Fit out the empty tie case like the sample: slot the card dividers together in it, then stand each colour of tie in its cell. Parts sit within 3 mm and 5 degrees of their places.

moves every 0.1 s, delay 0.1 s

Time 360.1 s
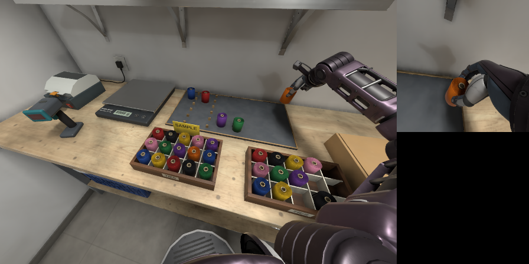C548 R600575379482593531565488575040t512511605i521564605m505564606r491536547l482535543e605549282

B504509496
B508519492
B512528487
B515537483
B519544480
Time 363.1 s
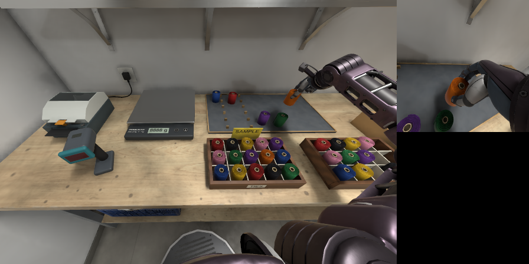C548 R605575375482593531565488575040t513512604i521564605m505564606r491536547l482535543e607550278

R534502462
R535502460500501500500
R535502461
R534502462500501500500e505513467
R534503462e504512469
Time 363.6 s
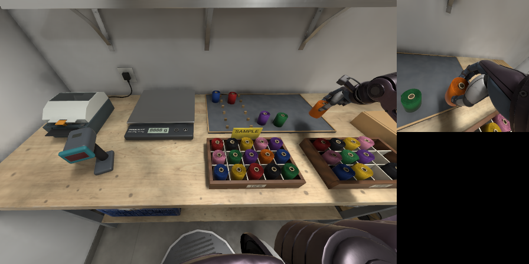C548 R622576356482593531567488574040t513512604i521564605m505564606r491536547l482535543e613555259

R534503462500501500500e502510470
R535502462e500510472
R535501462500501500500
R535502462
R535503462
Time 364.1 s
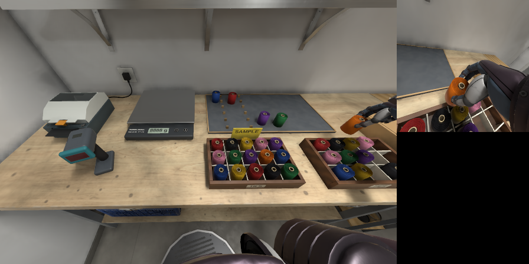C548 R641578335482593532568488573040t513512604i521564605m505564606r491536547l482535543e614561243

R534503464500501500500
R532503465
R524504472
R516506481500501499500e500505497
R508507491e500506500
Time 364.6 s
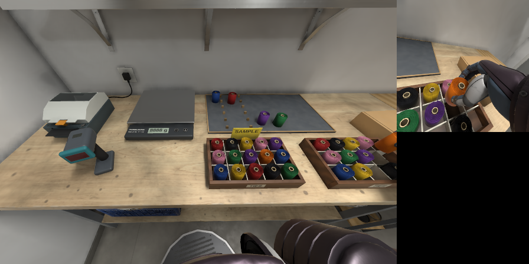C548 R660581315483593532569488572040t513512604i521564605m505564606r491536547l482535543e612563234

R502507498
R499505501
R498503501
hold
R498500501
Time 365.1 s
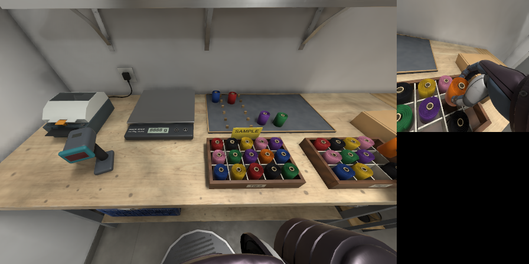C548 R662583314483593532569487571040t513512604i521564605m505564606r491536547l482535543e612565233

hold
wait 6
R498506502498500499500
R498514503496500497500
R498522502
R498526500498500499500
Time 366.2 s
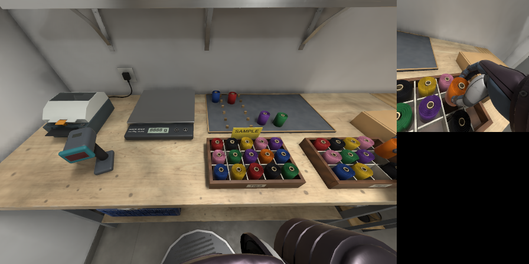C548 R662586315485594530569488572040t513512604i521564605m505564606r491536547l482535543e612565234

R499525500
R499520501
R498514501
R498509500
R499505500
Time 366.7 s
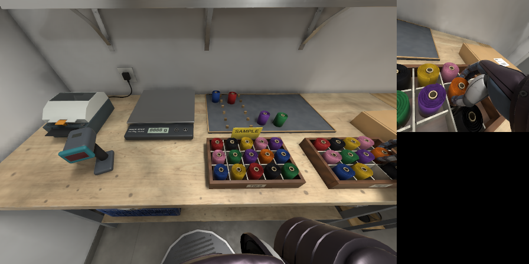C548 R661599315486595528569489572040t513512604i521564605m505564606r491536547l482535543e611569232

R499503500
hold
R498500500
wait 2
Rt500508499i499496500m500496499
Rt500499500i500499500m500499500
R499499501500499500500t500498500i500502500m500502500
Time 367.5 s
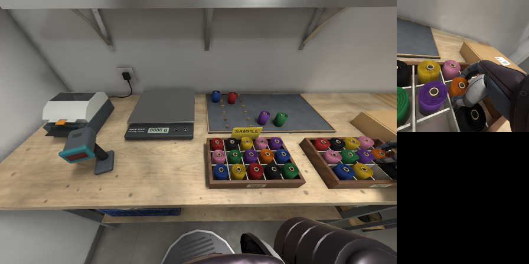C548 R662600315486595528569489572040t513512604i521565605m505565606r491536547l482535543e611569232

R499497501t500496500i500504500m500504500
R498488500t500494500i500507500m500508500r500500501l500500501
R498478502500501499500t500495500r500498503l500500503
R497472510496502496500t500499500i499503500m500503500r500498505l500499503
R497471520492502493500r500499503l501498504
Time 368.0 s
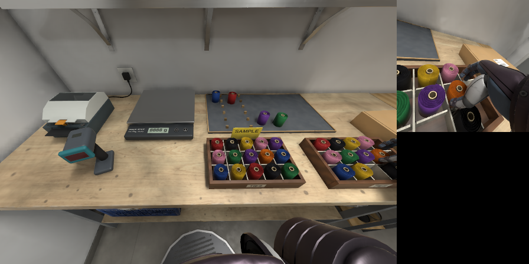C548 R661596315486595528568489572054t513505604i521571605m505572606r491535548l481535544e611567233

R496481529489502490500l501499503e505483530
R496494532488502489500r500500502
R496502527489502490500l500500501
R497505519492501493500l500500501
R498506510496501496500r500500502l500500501
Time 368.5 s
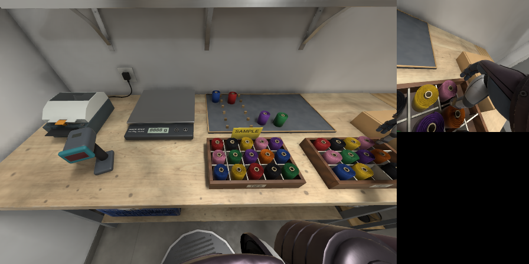C548 R661588327503599510569491571054t513506604i520572605m505573606r491534553l482533548e614558246

R498507503
R498506500r500500502
R499503499
R499501500
hold
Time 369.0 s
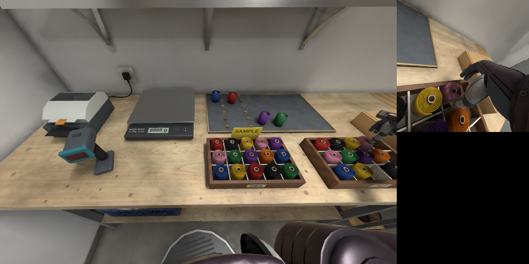C548 R661592330506600506570491571054t513506604i520572605m505573606r491534555l482533549e614558249

hold
hold
R499507500
R499514500
R499517500
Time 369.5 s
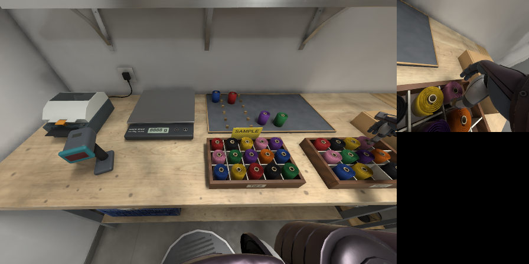C548 R661594330506600506570491571054t513506604i520572605m505573606r491534555l482533549e614558249

R499515500
R499509499
hold
hold
hold
Rt500505500i500495500m500495499l501499501
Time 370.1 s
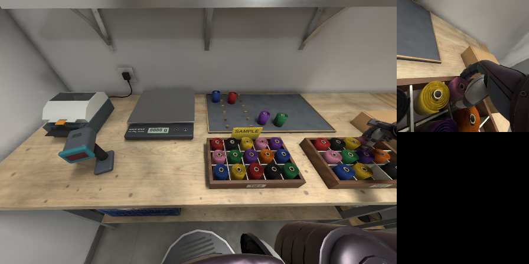C548 R661599330506600506570491571054t513506604i520572605m505573606r491534555l482533549e614558249

hold
Rt500505500i500495500m500495500
Rt500505500i500495500m500495500
Ri500495500m500495500
Rt499500500i500499500m500499500
Rt500507499i500498499m500498499r500500499l500500499
Rt501513498i500496499m500496499r500500497l500500498
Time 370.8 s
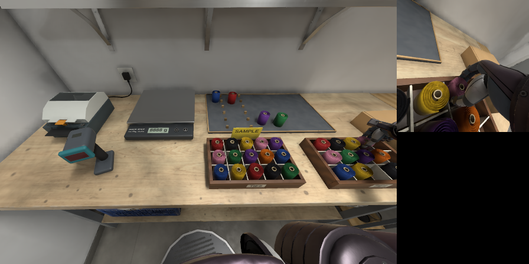C548 R661599330506600506570491571043t513510605i520565606m505566605r491534556l482533550e614558249

Rt501516497i499493499m500494498
Rt501515498m500493498l501500498
Rt501515498i499491499m500491498r500500498l501501498
Rr500500498
Rm500492499r500500498l500500498
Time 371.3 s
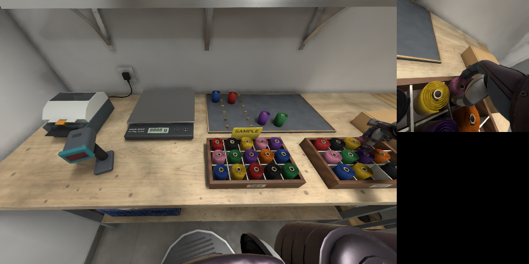C548 R661599330506600506570491571040t513513604i520565605m505565605r491534552l483533547e614558249

Rt501516498r500500498l500500498
hold
R499497500r500501498l500501498
R499497499
R498498497
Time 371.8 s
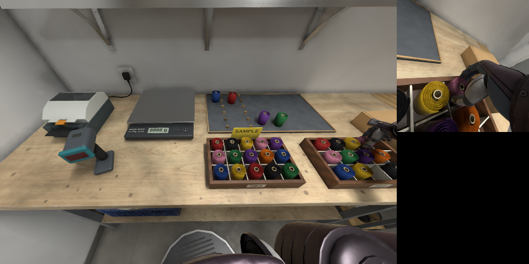C548 R661599330506600506570491571040t513512605i520565605m505565605r492534550l482534545e614558249

R498499496t502516497r500501498l500501499
R499501498
hold
hold
hold
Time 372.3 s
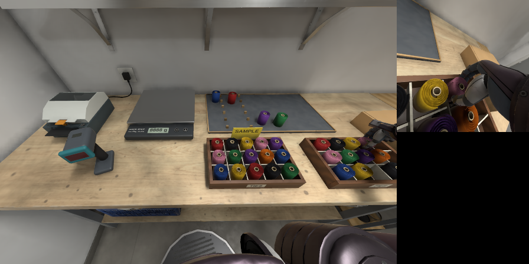C548 R661599329506600506570491571040t514512604i520565605m505565605r492535547l482535543e614558247

R498500500
hold
R499500500499499500500t500508499i499496500m500496499
Rt500499500i500499500m500499500
R499499500500499500500t500498500i500502500m500502500
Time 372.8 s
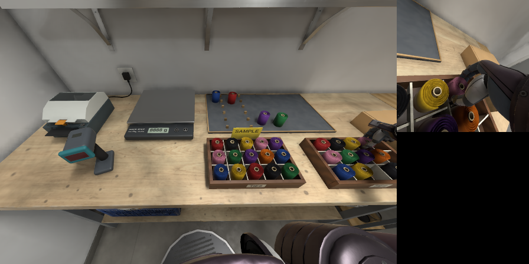C548 R661599329506600506569491572040t514512604i520565605m505565605r492535547l482535543e614558248

R499498500t500496500i500504500m500504500
R498493500t500495500i500507500m500507500r500500501l500500501
R498484500500501500500r500498503l500500503
R492477504t499498500i500503500m500503500r500499505l500499503
R481473512501500501500l501498504
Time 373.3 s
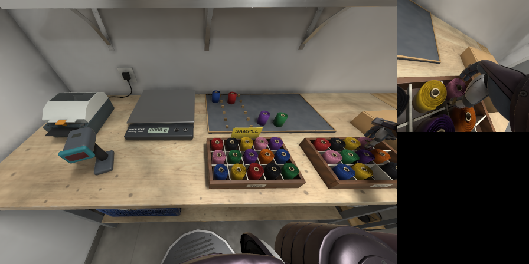C548 R661596329506600506569492572053t513506605i520572605m505572605r492535548l481535544e614558248

R469478519502498502500r500500502l500499503
R461489525502498502500r500500502
R456496528502498502500l500500501e499500516
R455499529502498502500r500500502l500500501
R454500529502497502500r500500502
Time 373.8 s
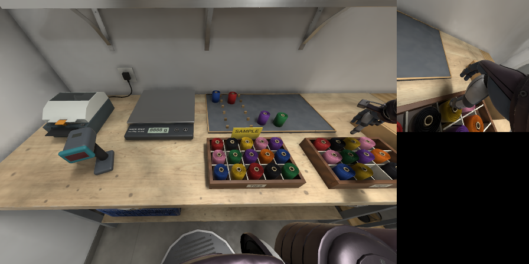C548 R645587339503600509568491573054t513506604i520572605m505572605r492534553l481534548e614556252

R454500529503497503500
R455500529503497503500l501499501
R455500529502498502500
R455500528502498502500
R454499529503497503500
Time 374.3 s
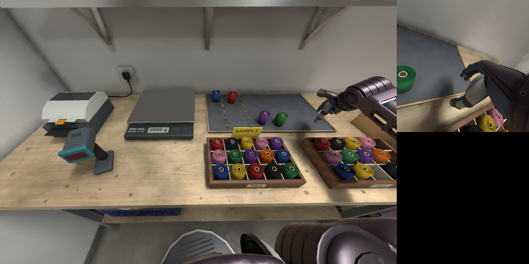C548 R621587355498599514565491576054t513506604i520572605m505572605r492534555l482533550e612554264

R455499529503497503500
R455499528502498502500
R455500528502498502500e485493531
R455500529502497503500e483492531
R455499529503497503500e481493532
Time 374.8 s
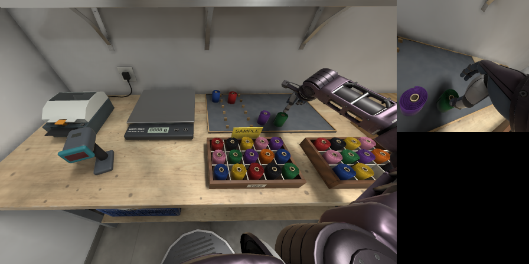C548 R596588371493598518562490578054t513506604i520572605m505572605r492534555l482533550e606552280

R455499528503498502500e479494531
R455499528503497502500e477495531
R456499528503497502500e475497530
R455499528502498503500
R455499528502498503500
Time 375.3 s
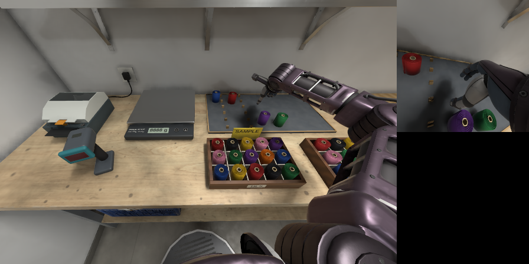C548 R572588387488597521558489581054t513506604i520572605m505572605r492534555l482533550e594548297

R455500527503497502500
R455499527503497502500
R456499527502498503500
R456499528502498503500
R455499528503498503500
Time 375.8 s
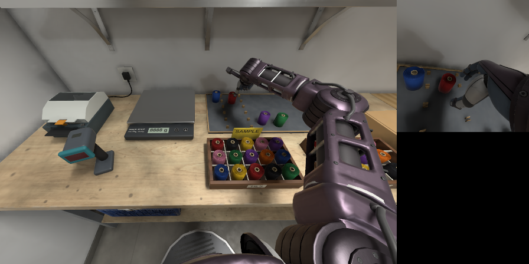C548 R548588403482595524555490583054t513506604i520572605m505572605r492534555l482533550e575549312

R457500526503498502500
R463501522503498502500
R471503517502498501500
R483505510
R493507504501500500500
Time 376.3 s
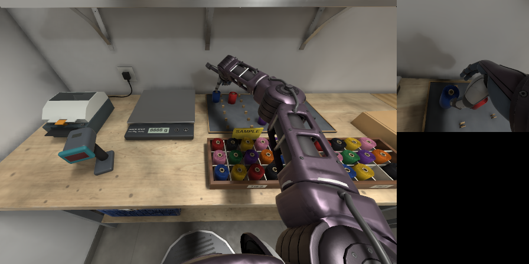C548 R527589417477594526552489585054t513506604i520572605m505572605r492534555l482533550e551551321

R499506500
R500504499
R500502498
hold
hold
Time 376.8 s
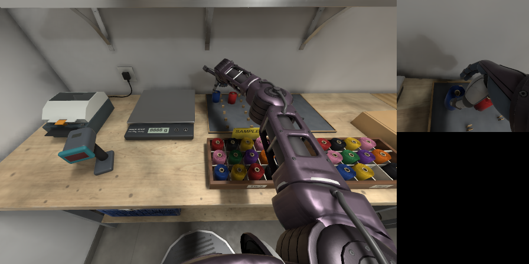C548 R526592418477593527552489585054t513506604i520572605m505572605r492534555l482533550e547553322

R499499499
hold
hold
R500507499
R501516499501500500500
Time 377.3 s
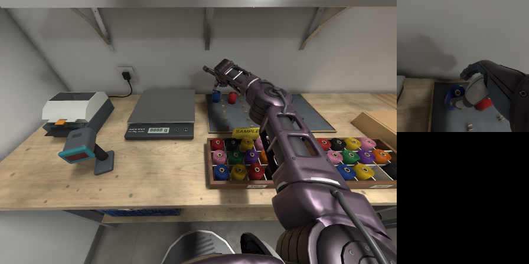C548 R526592418477593527552488585054t513506604i520572605m505572605r492534555l482533550e547553322

R501518499
R500516499
R499509499e498502499
R499503498
hold
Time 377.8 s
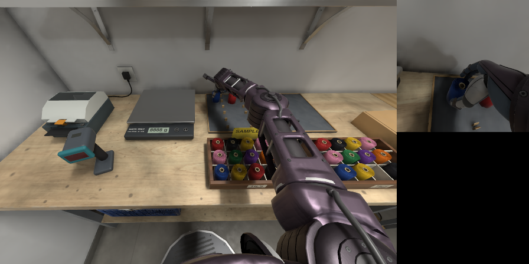C548 R526600418477593528552488585054t513506604i520572605m505572605r492534555l482533550e547557322

hold
R500499499
hold
Rt500505500i500495500m500495500
hold
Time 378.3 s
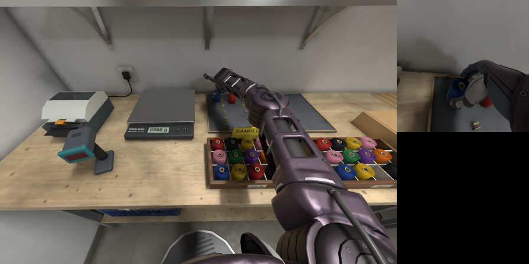C548 R526600418477593528552488585054t513506604i520572605m505572605r492534555l482533550e547556322

Rt500505500i500495500m500495500
Rt500505500i500495500m500495500
Ri500495500m500495500
Rt500501500i500499500m500499500
Rt500507499i499498499m500498499
Rt501513498i499495499m500495498r500500498l500500498
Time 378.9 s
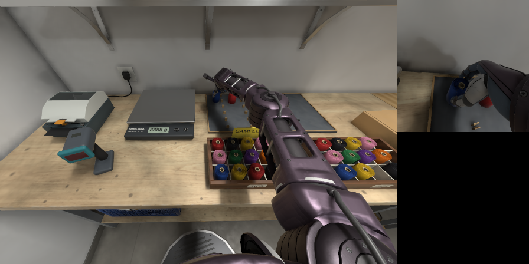C548 R526600418477593528552488585043t513510605i520566606m505566606r492534555l482533550e547556322

Rt501516498i499493499m500493498l501500498
Rr500500497l501500498
Rt501516498i500491499m500491498l501500498
Rr500500498l500500498
Rr500500498l500500498
hold
R499493499m500492498r500500498l500500498
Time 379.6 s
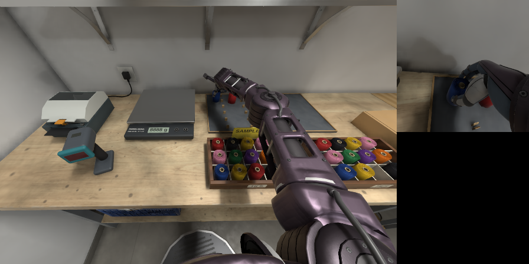C548 R526600418477593528552488585041t513512605i521565605m505565605r492534551l483533546e547556322

R499482498
R499470498r500501498l500501499
R500459498
R508459493
R521468483
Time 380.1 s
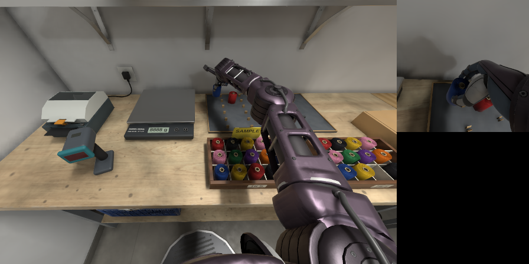C548 R526588418477593528552488584041t513512605i521565605m505565605r492534549l482533544e547551322

R534479475500501500500i498493499r499501499l500501499
R542490470500502501500e557492480
R544497467500502501500
R544500467
R545500467500502500500
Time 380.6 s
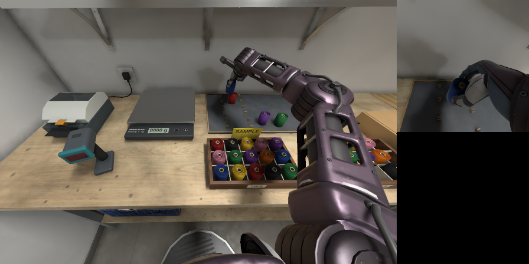C548 R544579406477593529554488583041t513512605i520565605m505565605r491535548l482535543e573546313

R545500467
R544500467499502500500
R545499467
R545499467499502500500
R544499467500502500500
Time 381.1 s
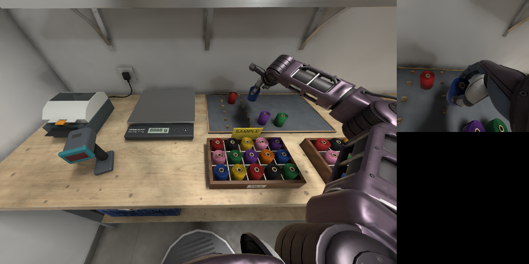C548 R569579389478593529557488581041t513512605i520565605m505565605r491535548l482535543e595548296

R545499468500502500500
R545500468
R544500468499502500500
R544499468
R544499468500502500500
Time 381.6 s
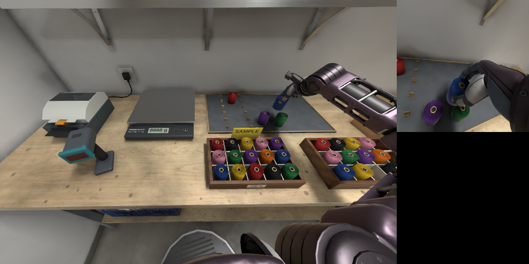C548 R591579373479593530559488580041t513512605i520565605m505565605r491535548l482535543e608552275

R544499468500502500500
R545500468500502499500
R544500469500502499500
R544499469500502500500
R544499469499502500500e501514477
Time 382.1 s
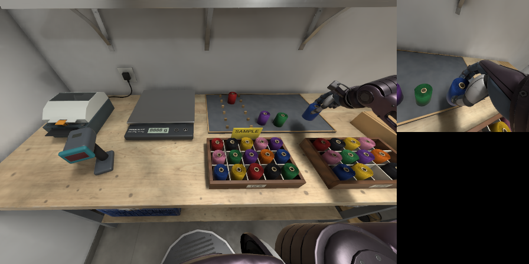C548 R618579354480593531562488577041t513512605i520565605m505565605r491535548l482535543e613554256

R544500469499502500500e500516479
R544500469500502500500e500509481
R544500468500502499500e500505484
R544499468500502499500
R544499469500502500500
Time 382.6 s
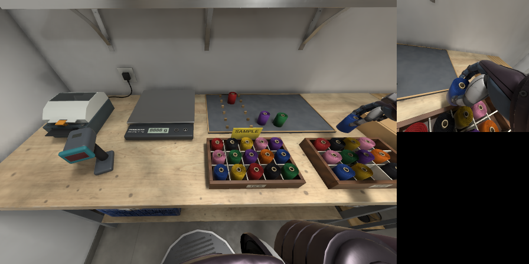C548 R643580337481593531565488575041t513512605i520565605m505565605r491535548l482535543e614559244

R543499470499502500500
R543500470499502499500
R542500471500502499500
R538501474500502499500
R528503480
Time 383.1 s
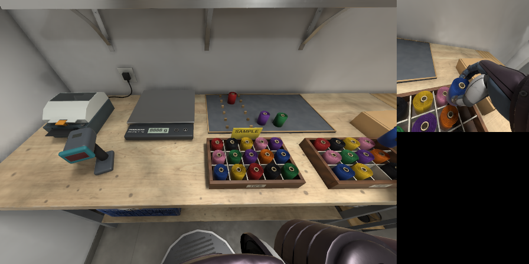C548 R667580320482593532568488573041t513512605i520565605m505565605r491535548l482535543e614559243

R516505488
R505507495500501500500
R499506500
R498504501
hold
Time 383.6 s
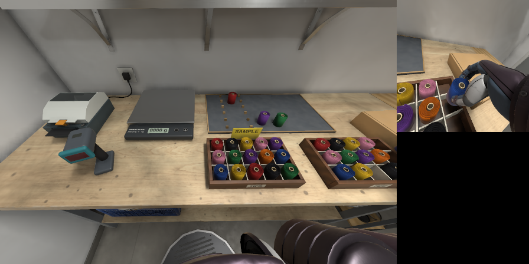C548 R676583314482593532569488572041t513512605i520565605m505565605r491535548l482535543e614559247

R498501500
hold
hold
hold
R498506501499500499500
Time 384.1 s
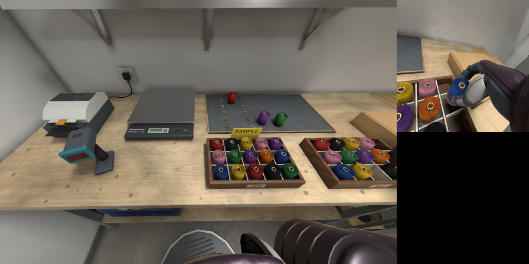C548 R676584314483593532569488572041t513512605i520565605m505565605r491535548l482535543e614559246

R497515501
R497522501
R498526500
R498524500
R498519500
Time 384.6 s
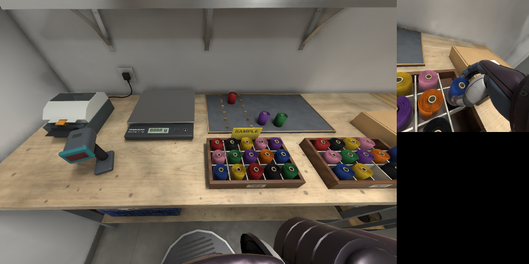C548 R676594315483593532569488572041t513512605i520565605m505565605r491535548l482535543e613563245

R498513500
R498508500
R498505500
R498503500t500516497i500493499m500493499r500501499
hold
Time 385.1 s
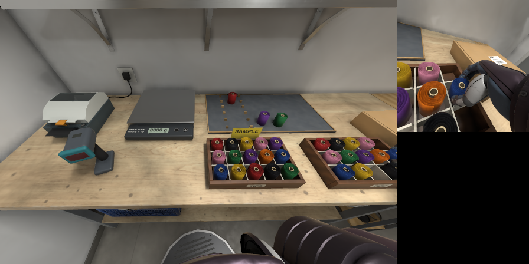C548 R675600314483593532569488572041t513512605i520565605m505565605r491535548l482535543e613566245

hold
Rt500512499i500494500m500494499
Rt500504500i500498500m500498500
R499499501t500499500i500501500m500501500
R499496501t500497500i499503500m500503500
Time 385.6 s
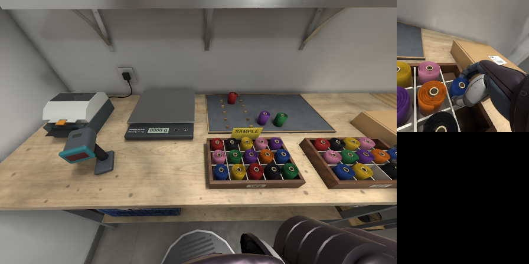C548 R676600314483593532569488572042t512511605i521566606m505566606r491536547l482535543e613566245

R498488501t500495500i499505500m500505500
R496479501t500495500i499506500m500506500r500499504l500500502
R488473507t500497500i500504500m500504500r500499503l500499503
R479472515t500499500r500498506l500499505
R468480524r500500503e500499495
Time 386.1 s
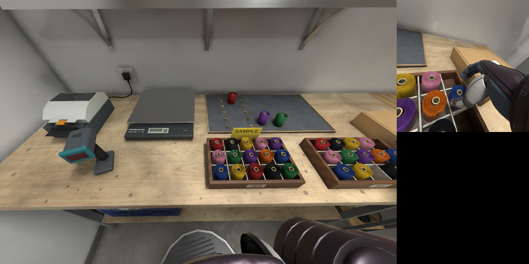C548 R673591317483593531569488572054t512506605i520572606m505572606r491535550l482534545e613563244

R460492530r500501503l501499503
R457498533500499500500r500500502l501499502
R457499533l500500501
R456500533500499500500t500501500l500500501
R456499533r500499501
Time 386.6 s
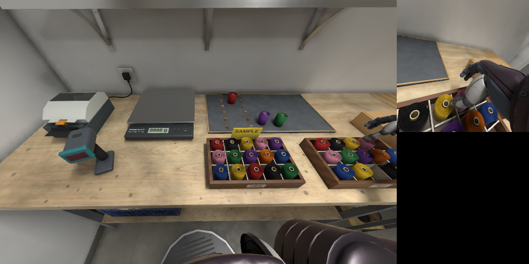C548 R654588331484594531568488572054t512506605i520572606m505573606r492534554l482533549e613562243

R456499533
R456499533500499500500
R457500533e499496525
R457500533501499501500e498496528
R456499533501499501500e497493529
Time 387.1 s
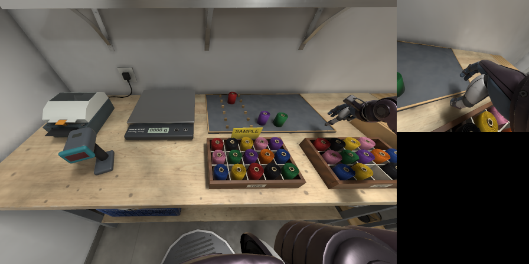C548 R629588351483594531567488573054t512506605i520572606m505573606r492533555l482533550e614558252

R457499532500499500500e494492532
R457499533500499500500
R457499533
R457501532500499500500
R457499532
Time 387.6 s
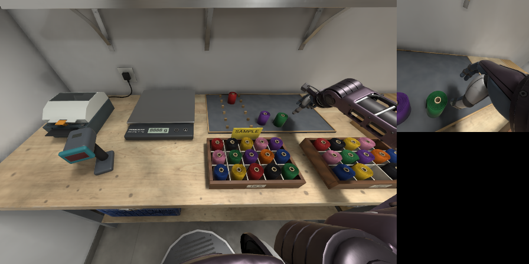C548 R606588369482593531566488574054t512506605i520572606m505573606r492533555l482533550e611554269

R457499532500499500500
R457499532
R457500532
R458499532501499500500
R458499531e471492535
